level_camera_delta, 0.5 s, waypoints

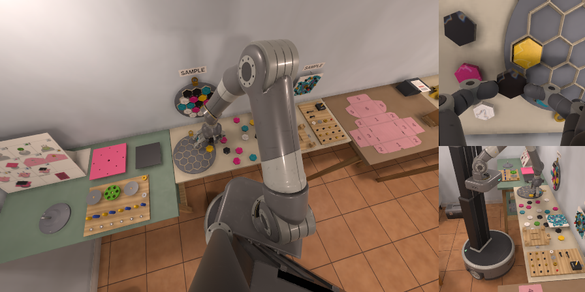R -48 826 441, -4 100 -2, -98 -4 -21, 36, tips 0 -31 158, 30 115 165, 0 28 160, -30 111 167. Base. Head 19 64. Camera 878, 0 90 43, 100 0 0

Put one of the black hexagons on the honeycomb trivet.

R450513489500498501485t500503499i500496503m500497499r500500500 E500500
